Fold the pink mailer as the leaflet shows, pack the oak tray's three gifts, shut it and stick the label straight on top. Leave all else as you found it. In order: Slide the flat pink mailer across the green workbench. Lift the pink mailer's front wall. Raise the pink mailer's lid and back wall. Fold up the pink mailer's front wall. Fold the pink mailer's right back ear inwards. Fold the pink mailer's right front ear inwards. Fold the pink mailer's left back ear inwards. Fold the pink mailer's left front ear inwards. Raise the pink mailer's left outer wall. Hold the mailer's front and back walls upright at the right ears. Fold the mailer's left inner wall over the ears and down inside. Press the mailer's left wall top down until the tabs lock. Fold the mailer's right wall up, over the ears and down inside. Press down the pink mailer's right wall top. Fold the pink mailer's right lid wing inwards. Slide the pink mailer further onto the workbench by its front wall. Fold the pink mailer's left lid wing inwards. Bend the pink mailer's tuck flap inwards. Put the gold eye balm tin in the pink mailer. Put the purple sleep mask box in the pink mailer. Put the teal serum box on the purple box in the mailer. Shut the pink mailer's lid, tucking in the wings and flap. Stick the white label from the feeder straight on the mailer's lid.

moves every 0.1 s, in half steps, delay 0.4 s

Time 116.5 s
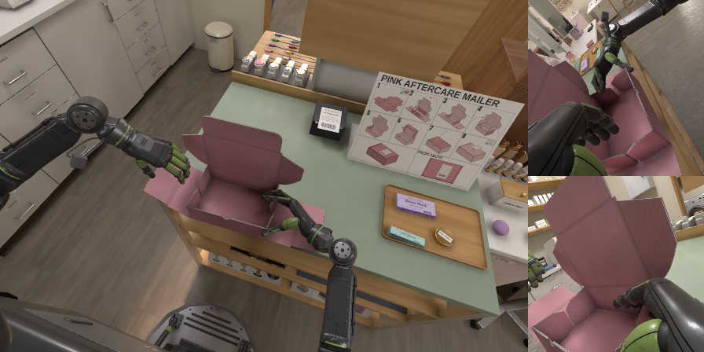C556 R510664325408538507499479598091t516494625i521596627m507605626r496608619l472600605e542661225 L437645342515599499403515517073t515497624i521409625m504409625r488409621l472407608e349623305

L460572510494496465500
L493570503496496476500
R504518500 L517568496497496486500
Rt499513502i500499500m497497500r492491503l500499501 L524562496498496492500
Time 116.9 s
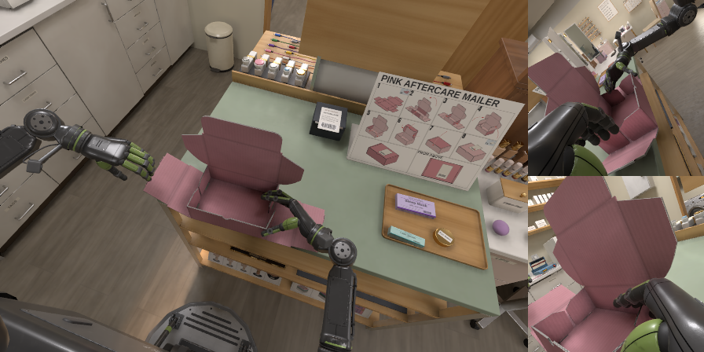C556 R510664325408538507499479598090t516495625i521596627m507604626r496608619l472600605e542661225 L416654345542590494411543513073t515497624i521409625m504409625r488409621l472407608e338623290

Rm497497500r492490503 L526546493499498497500m500499500
Rt500507501i500501500 Li501492500
Rt501500500i500504499m498500500 Li501488500m500495501
Li501484500
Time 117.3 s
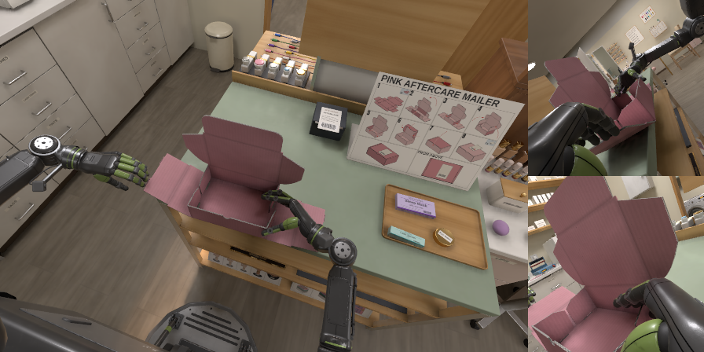C556 R511664325408539508499479598088t515497626i521596627m507604626r495609618l472600604e542661226 L414667345558581494419559508069t515497624i521415625m504411625r488409621l472407608e342633286

L515504498499502502500i502482500m501500500
Rr493490503 L526498504498504499500i502480499m500501500
Rt500504500i500502499m498499500 L536488511499506494500i502482498
Rt500505501 L533478519498506492500i500502500
